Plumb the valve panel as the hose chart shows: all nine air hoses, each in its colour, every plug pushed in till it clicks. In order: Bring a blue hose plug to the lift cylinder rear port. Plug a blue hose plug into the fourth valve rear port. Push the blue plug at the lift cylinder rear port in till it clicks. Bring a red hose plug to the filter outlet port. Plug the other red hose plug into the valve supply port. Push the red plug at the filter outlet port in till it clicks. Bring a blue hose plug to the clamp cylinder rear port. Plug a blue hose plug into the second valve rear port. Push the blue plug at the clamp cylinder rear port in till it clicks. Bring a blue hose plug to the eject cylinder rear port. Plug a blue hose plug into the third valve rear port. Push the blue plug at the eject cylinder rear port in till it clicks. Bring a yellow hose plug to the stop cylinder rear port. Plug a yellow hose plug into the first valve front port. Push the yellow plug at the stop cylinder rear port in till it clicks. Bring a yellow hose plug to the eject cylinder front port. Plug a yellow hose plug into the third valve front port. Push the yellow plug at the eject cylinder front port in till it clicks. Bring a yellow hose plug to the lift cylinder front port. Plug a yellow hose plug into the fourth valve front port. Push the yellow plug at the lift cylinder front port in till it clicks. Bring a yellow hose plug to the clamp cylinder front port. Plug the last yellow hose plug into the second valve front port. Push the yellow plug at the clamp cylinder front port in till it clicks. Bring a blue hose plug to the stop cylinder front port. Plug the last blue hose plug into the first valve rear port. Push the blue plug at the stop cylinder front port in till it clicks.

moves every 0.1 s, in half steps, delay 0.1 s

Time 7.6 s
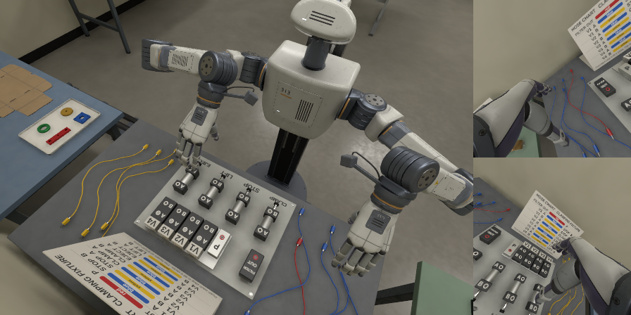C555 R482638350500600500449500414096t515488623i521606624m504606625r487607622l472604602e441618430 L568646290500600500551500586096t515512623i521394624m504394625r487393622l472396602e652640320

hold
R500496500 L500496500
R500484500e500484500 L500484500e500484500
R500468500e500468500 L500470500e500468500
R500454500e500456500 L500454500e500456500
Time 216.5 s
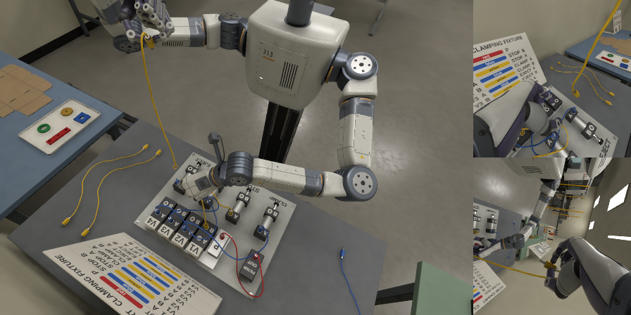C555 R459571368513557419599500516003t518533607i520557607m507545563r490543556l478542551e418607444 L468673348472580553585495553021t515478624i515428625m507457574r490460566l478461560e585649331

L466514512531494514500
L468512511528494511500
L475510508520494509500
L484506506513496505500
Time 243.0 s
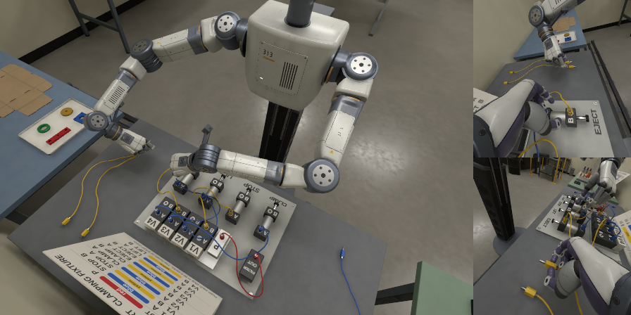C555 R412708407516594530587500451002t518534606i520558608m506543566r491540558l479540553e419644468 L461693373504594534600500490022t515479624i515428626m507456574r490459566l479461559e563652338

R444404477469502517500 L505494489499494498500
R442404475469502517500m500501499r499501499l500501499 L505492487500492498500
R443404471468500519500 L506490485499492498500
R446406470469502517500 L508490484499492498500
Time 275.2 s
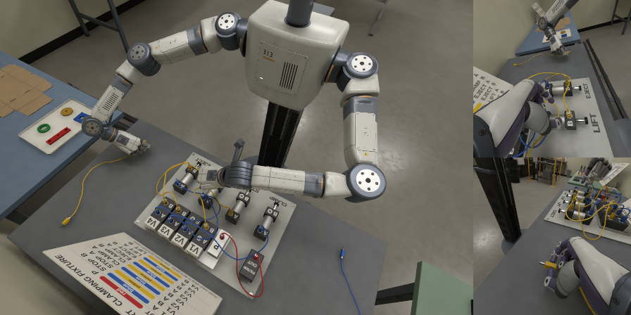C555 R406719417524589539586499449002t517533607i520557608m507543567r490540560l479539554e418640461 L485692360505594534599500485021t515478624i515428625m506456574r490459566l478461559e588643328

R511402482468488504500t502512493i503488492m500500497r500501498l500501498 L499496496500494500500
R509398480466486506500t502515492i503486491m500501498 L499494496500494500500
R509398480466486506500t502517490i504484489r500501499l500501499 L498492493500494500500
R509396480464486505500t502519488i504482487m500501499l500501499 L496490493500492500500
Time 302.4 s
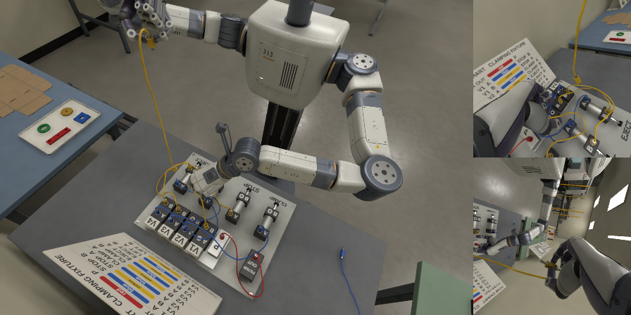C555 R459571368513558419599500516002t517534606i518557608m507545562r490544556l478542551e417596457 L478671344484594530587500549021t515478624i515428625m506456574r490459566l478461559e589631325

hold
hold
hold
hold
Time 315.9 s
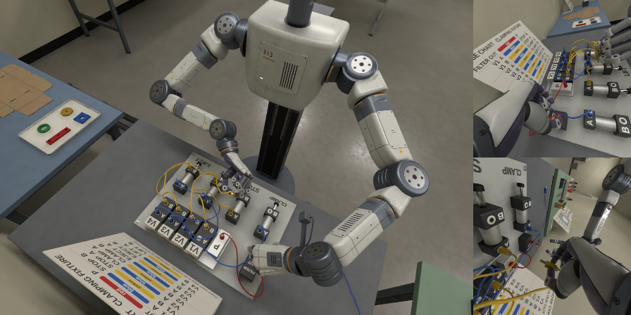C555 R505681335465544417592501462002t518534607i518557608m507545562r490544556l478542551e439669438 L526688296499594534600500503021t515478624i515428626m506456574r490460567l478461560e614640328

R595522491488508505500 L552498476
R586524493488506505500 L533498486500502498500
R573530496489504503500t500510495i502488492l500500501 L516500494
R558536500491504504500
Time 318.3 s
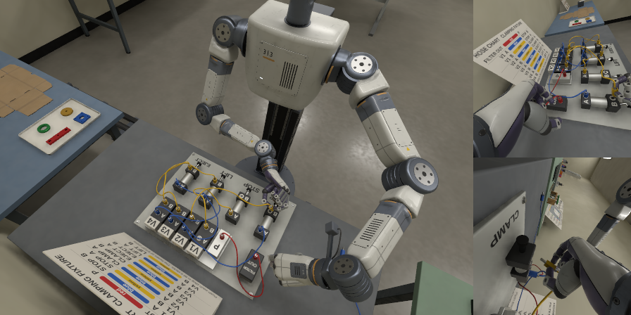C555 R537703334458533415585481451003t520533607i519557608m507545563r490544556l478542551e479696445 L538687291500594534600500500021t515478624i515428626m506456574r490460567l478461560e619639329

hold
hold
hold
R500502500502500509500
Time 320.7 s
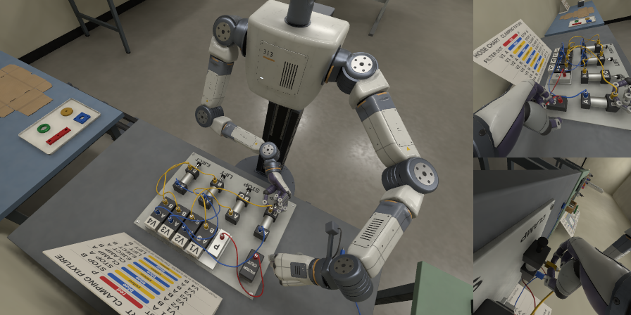C555 R537709335450526417587509451002t518534606i518557608m507545563r490544556l478542551e478694440 L538687291500594534600500500021t515478624i515428626m506456574r490460567l478461560e619639329

R498502501
R498500501
hold
hold
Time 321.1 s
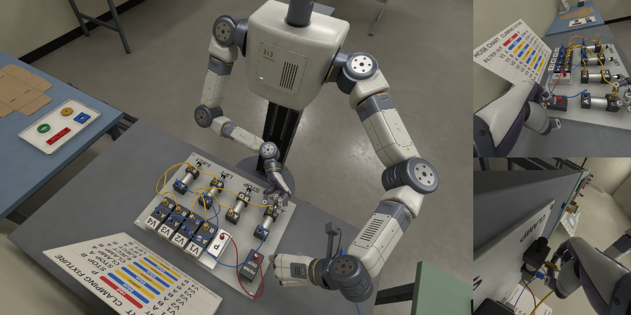C555 R537709335450526417587510451002t518534607i518557608m507545563r490544556l478542551e477694439 L538687291500594534600500500021t515478624i515428626m506456574r490460567l478461560e619639329

R498498501t502518490i504482488
R498496501t501507497i501493497
Rt500499500i500501500
Rt500496501i500503500
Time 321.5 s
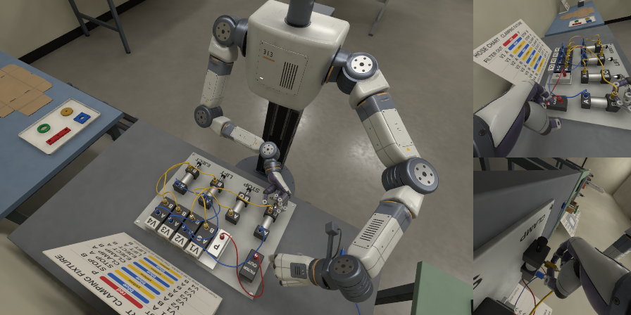C555 R537709335450526417587510451003t519534607i518557608m507545563r490544556l478542551e477693439 L538687291500594534600500500021t515478624i515428626m506456574r490460567l478461560e619639329

R503496505t500494501i500505500
R504494509t498489500i498512499m500499505r500498503l500499501 L500500502
R498488516500496500500t499493500i499510499m500498507r500499503l501497504 L499500510500502500500
R482478520500494498500t499498499i499505500m500499507r500499505l501497506 L500502523
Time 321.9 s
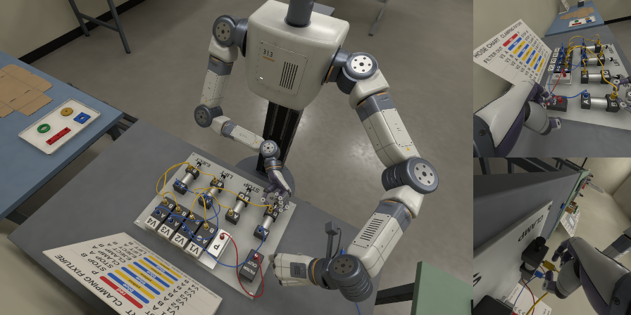C555 R538708336450526417587510451016t518525607i517567608m507544566r490542558l477542552e477694439 L538687291500594534600500500021t515478624i515428626m506456574r490460567l478461560e619639329

R463466524503490495500m500500506r500499503l501499503 L498502539500502500500
R445456523504486493500r500497504l500500502 L496502557500502500500
R425450520504482493500m500500503r500499505l500500502 L496502573500504500500
R413446517504482491500 L497504586500504500500e544496515
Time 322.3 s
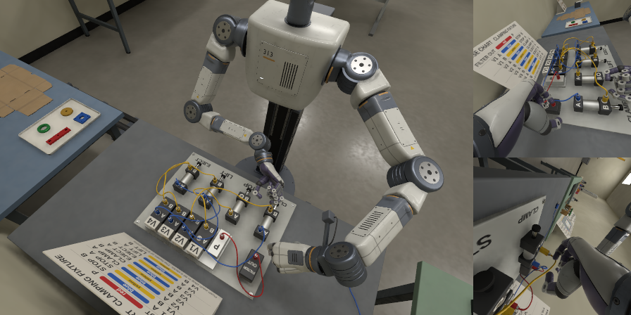C555 R530700341458530414591508459017t517525607i517569608m507543573r490540563l478540556e466690442 L538688300501594534600500498021t515478624i515428626m506456574r490460567l478461560e624640331

R409444516506480491500r500500502l501500502 L495504592500504500500e543496517
R409444516506480491500 L496506590502504500500e537496516
R412448515507482489500l501500501 L498512582501504502500
R418452512507488487500l500500501 L498518572
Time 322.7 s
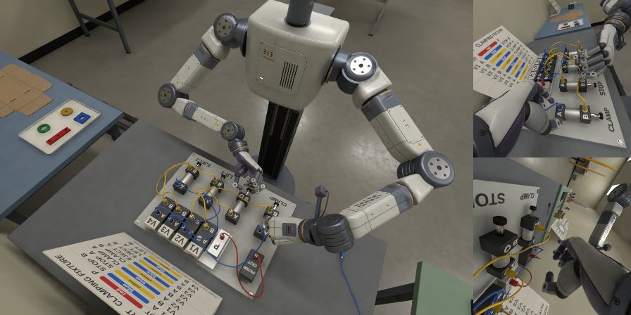C555 R512689344473535410596503472017t517525607i517569608m507543574r490540566l479539559e442675446 L537689318502594534600500496021t515478624i515428626m506456574r490460567l478461560e632639334

R434460510510496484500 L498532557502502500500
R444468508513502481500 L499542543
R461480507518510478500 L501548529500502500500
R468488504520518476500 L503548521
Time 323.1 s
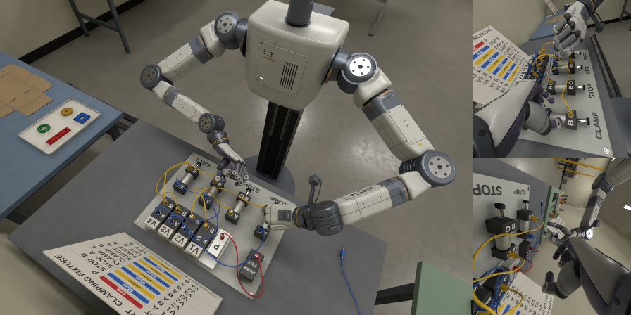C555 R499682347480545413596493474017t517525607i517569608m507543574r490540566l479539559e428659451 L537695329502594534600500494021t515478624i515428626m506456574r490460567l478461560e636641337

R474492504522520477500 L501546521
R476494504522520477500 L502538523
R476492504520522476500 L500526523
R474492504521522474500 L501518521
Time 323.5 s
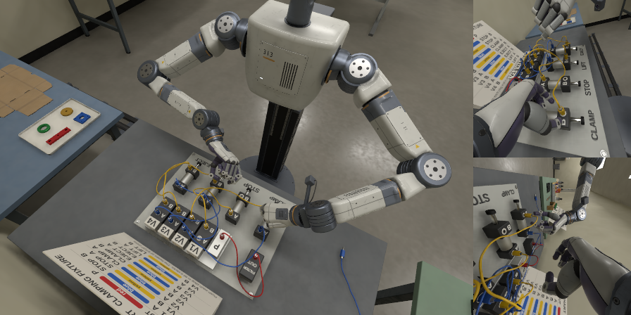C555 R493681348477561424590483459017t517525607i517569608m507543574r490540566l479539559e426656453 L537704334502594534600500493021t515478624i515428626m506456574r490460567l478461560e636644338

R474492504523522475500 L500510516
R472492503523522475500e490480499 L501508511
R474492504523522475500 L501504504
R474494504520520476500
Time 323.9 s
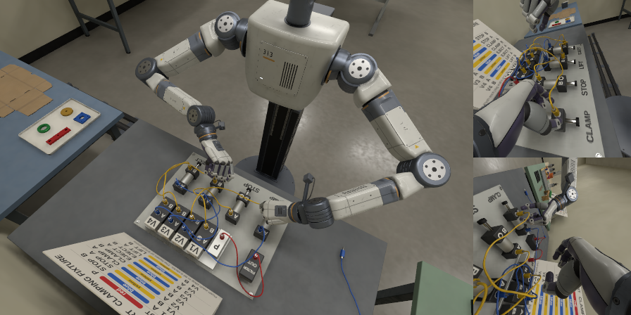C555 R488680350479576439578475443017t517525607i517569608m507543574r490540566l479539559e424654453 L537706337502594534600500494021t515478624i515428626m506456574r490460567l478461560e637645339

R474492504520520476500
R472494503520522476500
R472494503523522475500
R472494503523522475500
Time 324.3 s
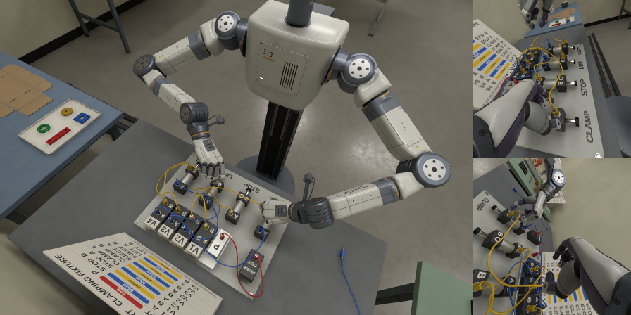C555 R483679351485587454564472428017t517525607i517569608m507543574r490540566l479539559e423651454 L537706337502594534600500494021t515478624i515428626m506456574r490460567l478461560e637645339

R472492503521520474500
R472494503520520476500
R472494503522520477500
R472494503523522475500
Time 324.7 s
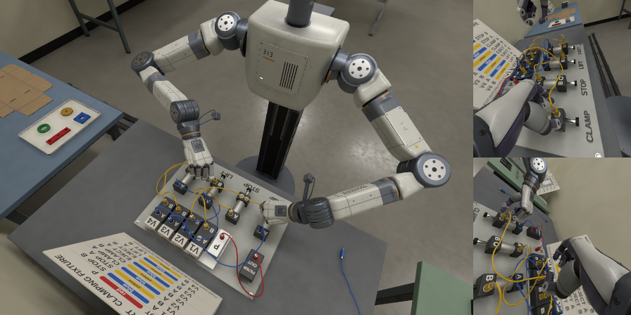C555 R478678352496595469547475416017t517525607i517569608m507543574r490540566l479539559e422648455 L537706337502594534600500494021t515478624i515428626m506456574r490460567l478461560e637645339

R472494503523522475500
R470494503521522474500
R470496503520520476500
R472496505522520477500
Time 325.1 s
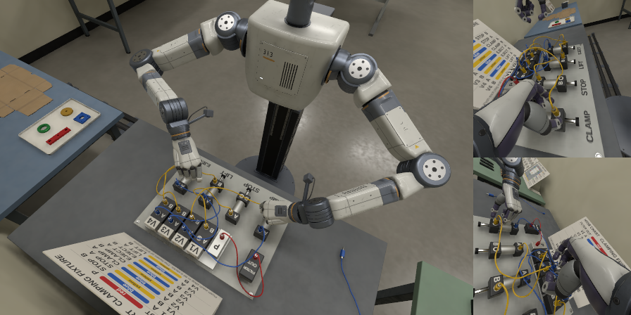C555 R473677354510598484530482406017t517525607i517569608m507543574r490540566l479539559e421646455 L537706337502594534600500494021t515478624i515428626m506456574r490460567l478461560e637645339

R472496505523522475500
R472496503521520474500
R474498504518518478500
R477496502517516484500
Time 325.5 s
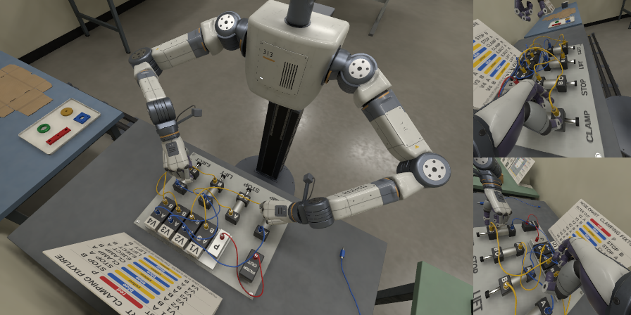C555 R468676355526596497514493401017t517525607i517569608m507543574r490540566l479539559e420645456 L537706337502594534600500494021t515478624i515428626m506456574r490460567l478461560e637645339

R483498502513512489500
R491498502508508492500
R496500501
hold
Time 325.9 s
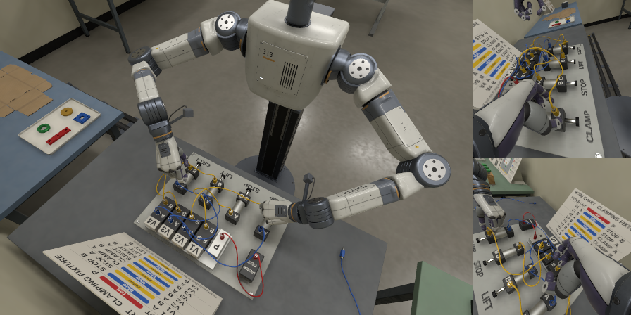C555 R465676356534594502505500400017t517525607i517569608m507543574r490540566l479539559e420644456 L537706337502594534600500494021t515478624i515428626m506456574r490460567l478461560e637645339

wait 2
L500502500t500495500i500506500
hold
Lt500495500i500506500
Lt500496500i500506500
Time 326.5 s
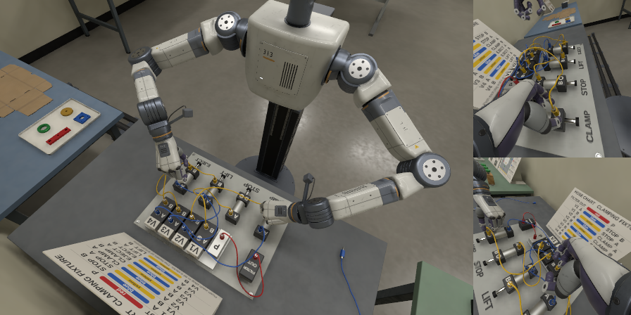C555 R465676356534594502505500400017t517525607i517569608m507543574r490540566l479539559e420644456 L537706337502594534600500494015t515474624i515432626m506456574r490460567l478461560e637645339

Lt500496500i500506500
Lt500496500i501506500
Lt500496500i501506500
Lt500495500i501506500
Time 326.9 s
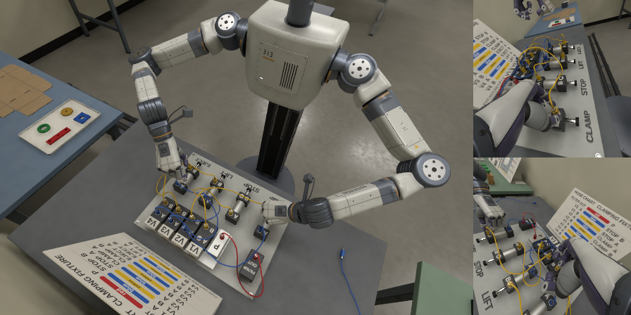C555 R465676356534594502505500400017t517525607i517569608m507543574r490540566l479539559e420644456 L537706337502594534600500494007t515470624i516439626m506456574r490460567l478461560e637645339

Lt499500500i501506500
Lt500492498i501509497r500500499
Lt501479493i503521491m500500497r500500497l501499498
L502502500t503468487i505530484
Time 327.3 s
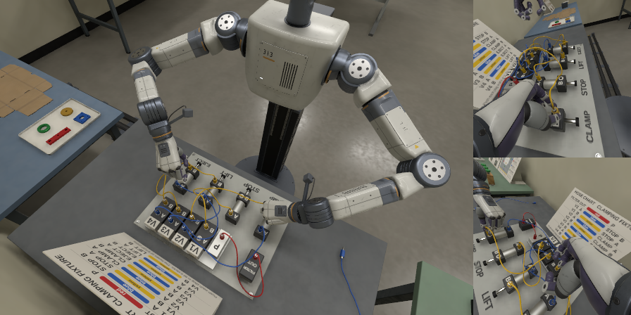C555 R465676356534594502505500400017t517525607i517569608m507543574r490540566l479539559e420644456 L537706337502594534600500494004t515469625i516444626m506456574r490460566l478461560e637645339

L502506500t504467485i507531483m500500497r500500497l501500497
L502512499m500500497r500500497l501500497
L504518499t504468486m500500497r500500497
L506522500m500500497r500500497l500500498
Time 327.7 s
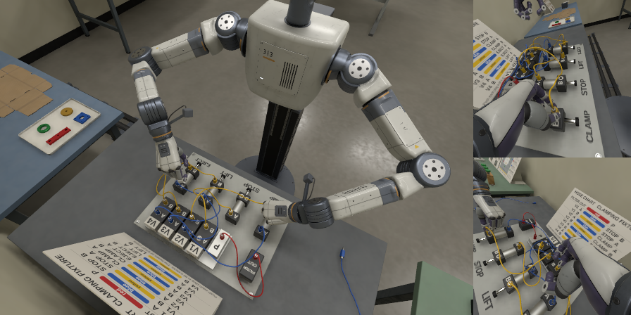C555 R465675356534594502505500400017t517525607i517569608m507543574r490540566l479539559e420644456 L537707337502594534600501494001t515466624i516444626m506456570r490460563l479461556e637646339

L506526500m500500497r500500497l500500498
L507530498
Lm500500497r500499497l500499498
L506520500
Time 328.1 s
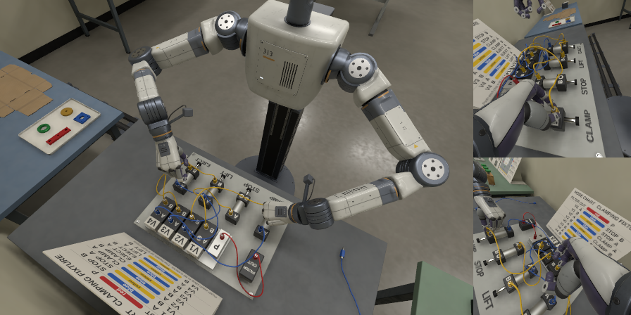C555 R465675356534594502505500400017t517525607i517569608m507543574r490540566l479539559e420644456 L537708337501594534600501494001t515466624i516444626m506456567r490460559l479461554e637646340

L506516501m500500497l500499498
L504512501
L502512500m500499498r500499499l500499499
hold
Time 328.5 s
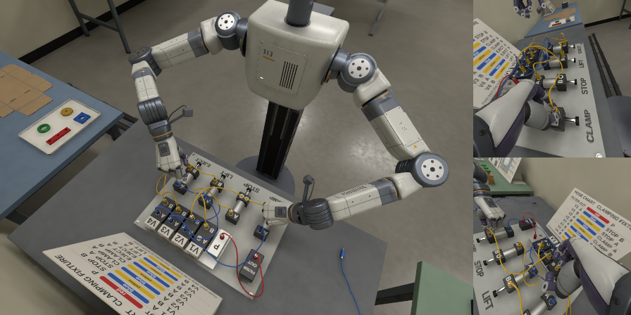C555 R465676356534594502505500400017t517525607i517569608m507543574r490540566l479539559e420644456 L537708337501594534600501494001t515466624i516444626m506456563r490459557l478459551e637646340

L504512501
Lr499498499
hold
L504510501t503472488i506528486m500500501r500499500
L504506501t501487495i502511494m500502504r500502503l501502502e500494498
L504504501t500505499i500492499m500501506r500503506l501502505
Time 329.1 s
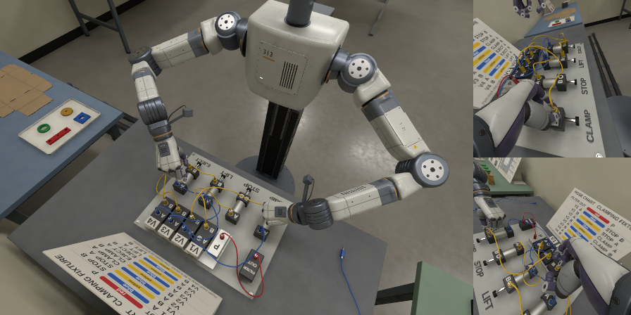C555 R465675356534594502505500400017t517525607i517569608m507543574r490540566l479539559e420644456 L537708337501594534600501494002t515466624i516444626m506455563r490457556l478459551e637646340

Lt500512501i499485500m500501506r500502509l501502507
L500500498t500514501i499485500l500501506
L500496494t500509500m500500502r500500504
L499490489t500502500i500498500m500500502
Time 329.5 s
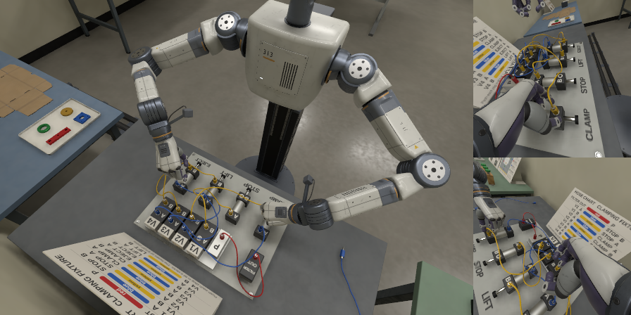C555 R465676355534594502505500400017t517525607i517569608m507543574r490540566l479539559e420644456 L538709337502594534600500494018t515476625i515430625m506456570r490460565l479461558e637646339

L498484483m500500504
L499472479
L498456477
L502442478
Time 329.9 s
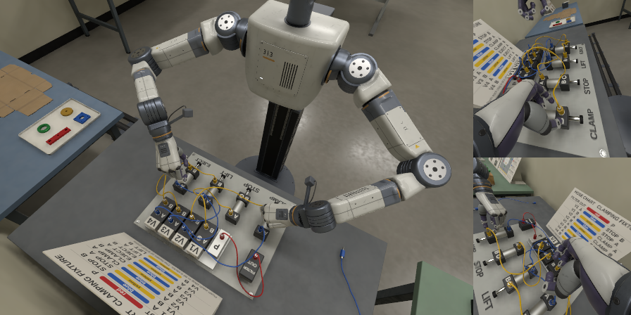C555 R465675355534594502505500400017t517525607i517569608m507543574r490540566l479539559e420644456 L538704333502594534600500494021t515478625i515428625m506456574r490460566l478461559e636645339

L507428479
L515420481
L522414479
L528420480
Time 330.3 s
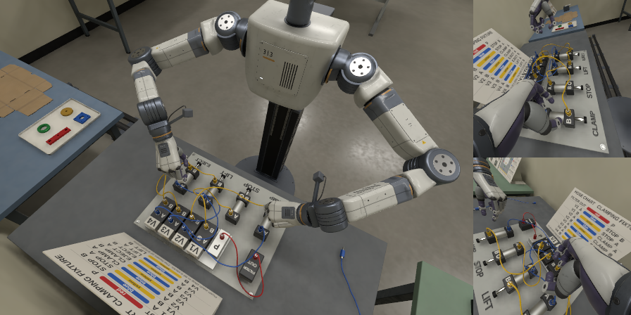C555 R465676356534594502505500400017t517525607i517569608m507543574r490540566l479539559e420644456 L540689329502594534600500494021t515478625i515428625m506456574r490460566l478461559e638640338

L530430481e520466503
L527446484e516470502
L517462490
L510480494
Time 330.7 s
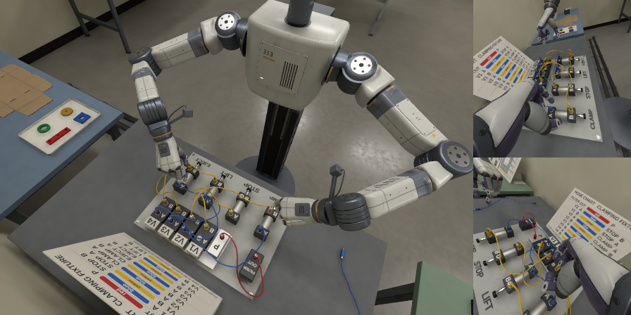C555 R465676356534594502505500400017t517525607i517569608m507543574r490540566l479539559e420644456 L545676325502594534600500494021t515478625i515428625m506456574r490460566l478461559e642633338

L505490497
hold
L500500500
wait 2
Lt500504501i500495501
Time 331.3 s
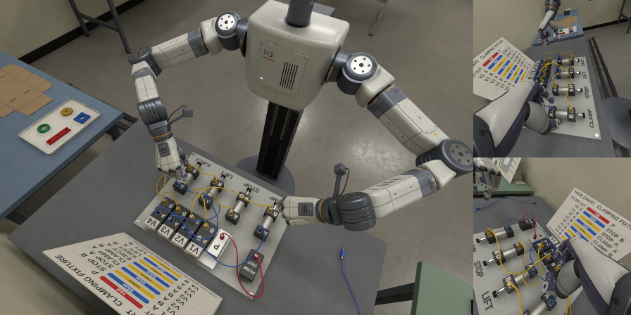C555 R465675356534594502505500400017t517525607i517569608m507543574r490540566l479539559e420644456 L546674325502594534600500494021t515478625i515428625m506456574r490460566l478461559e643632338

Lt499514502i499484502
Lt500525500i500474500
Lt500528498i500474497
Lt501520497
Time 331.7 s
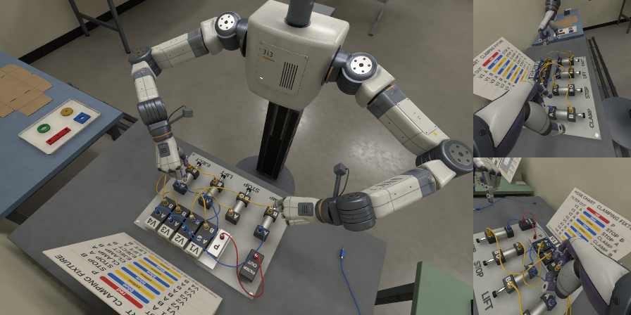C555 R465675356534594502505500400017t517525607i517569608m507543574r490540566l479539559e420644456 L546674325502594534600500494051t515497626i515406627m506456574r490460566l478461559e643632338

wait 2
Lt500501500
hold
Rt500498504i499504505
Rt500488513i498515514
Rt500475517i498528516
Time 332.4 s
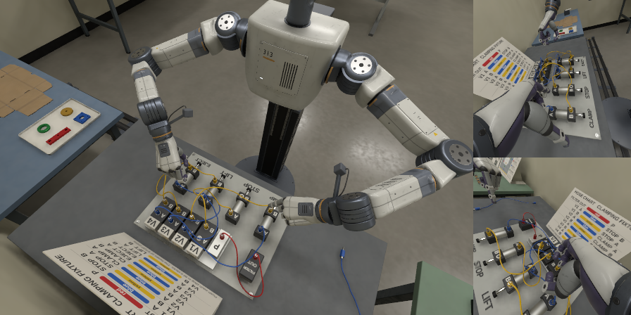C555 R465676356534594502505500400018t517524608i517570610m507543574r490540566l479539559e420644456 L546674325502594534600500494072t515513623i515395624m506456574r490460566l478461559e643632338

Rt499470511i500529508
Rt499476503
Rt498488499i501507498
Rt498495499
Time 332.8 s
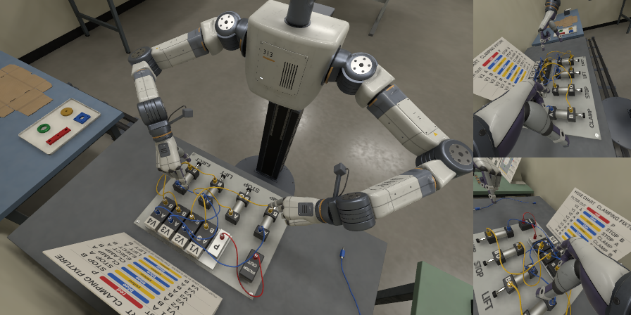C555 R465676356534594502505500400066t517493624i515603624m507543574r490540566l479539559e420644456 L546674325502594534600500494072t515512623i515395624m506456574r490460566l478461559e643632338

Ri500501500
hold
hold
R505498495499496498500t500505501i500490502 L510502494502502500500t500493502i500505502
